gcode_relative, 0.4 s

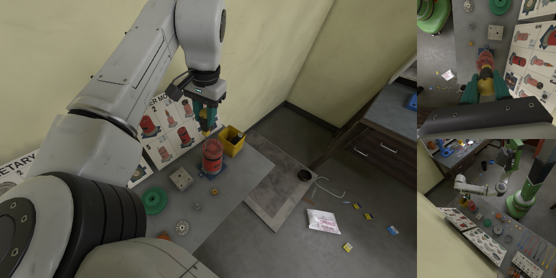R 833 164 344, 0 0 -100, 61 79 0, 31. Base. Head -6 52. Camera 517 187 651, 61 -6 -79, -10 -99 0

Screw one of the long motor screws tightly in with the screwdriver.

G91 G1 X1.5 Y0.5 Z-0.1 A0.1 B0.0 C-48.8 S21.5
